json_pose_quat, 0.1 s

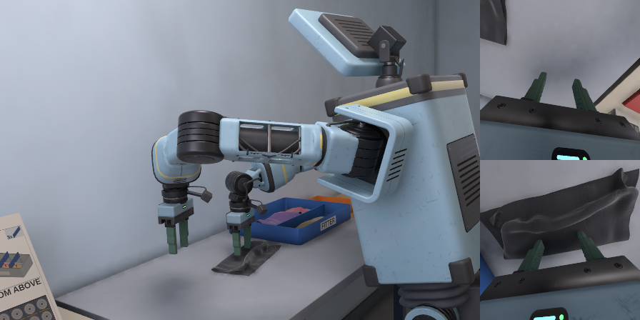R 509 36 34, -1 0 -100, -22 98 0, 66. L 487 339 129, 0 -1 -100, -27 96 -1, 51. Base. Camera -451 1272 534, 60 -78 -14, -79 -60 -5
{"right": {"position": [0.509, 0.036, 0.034], "rotation": [0.004, 0.111, -0.994, -0.001], "gripper": 0.066}, "left": {"position": [0.487, 0.339, 0.129], "rotation": [0.001, -0.138, 0.990, -0.003], "gripper": 0.051}, "base": [0.000, 0.000, 0.000]}

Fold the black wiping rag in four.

{"right": {"position": [0.509, 0.036, 0.017], "rotation": [0.003, 0.111, -0.994, -0.001]}, "left": {"position": [0.498, 0.366, 0.133], "rotation": [0.002, -0.143, 0.990, 0.001]}}
